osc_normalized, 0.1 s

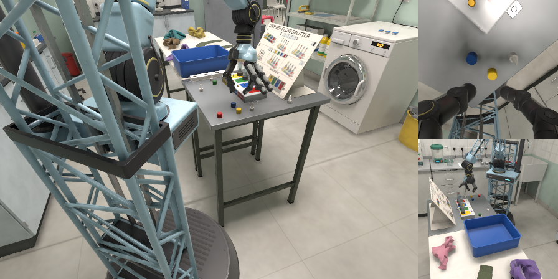R 509 -141 903, -24 0 -97, -16 -99 4, 35, tips 0 -30 176, 30 124 157, 0 28 178, -30 121 160. Base. Camera -334 -398 1290, 72 35 -60, 40 -91 -5

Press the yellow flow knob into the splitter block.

[-0.024, -0.010, -0.067, 0.009, -0.005, 0.017, 0.54, 0.000, 0.000, 0.000, 0.000, 0.000, 0.000, 0.000, 0.000, 0.000, 0.000, 0.000, 0.000, 0.000, 0.000, 0.000]
